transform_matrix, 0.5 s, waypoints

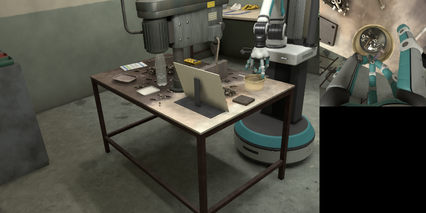R 478 155 116, 0 0 -100, -91 41 0, 7, tips 0 -11 146, 89 -29 146, 6 9 146, -7 9 146, -89 -29 145. Base. Camera 1956 1125 728, -54 -73 -42, -77 63 -9
matrix: -0.405 -0.914 0.003 0.478 -0.914 0.405 -0.001 0.155 0.000 -0.003 -1.000 0.116; gripper: 0.007; thumb: 0.000 -0.011 0.146; index: 0.089 -0.029 0.146; middle: 0.006 0.009 0.146; ring: -0.007 0.009 0.146; little: -0.089 -0.029 0.145
base: 0.000 0.000 0.000

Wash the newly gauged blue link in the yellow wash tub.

matrix: -0.351 -0.912 -0.212 0.476 -0.935 0.330 0.129 0.138 -0.048 0.244 -0.969 0.063; gripper: 0.000; thumb: -0.001 -0.001 0.140; middle: 0.001 0.000 0.140; ring: -0.001 0.002 0.141
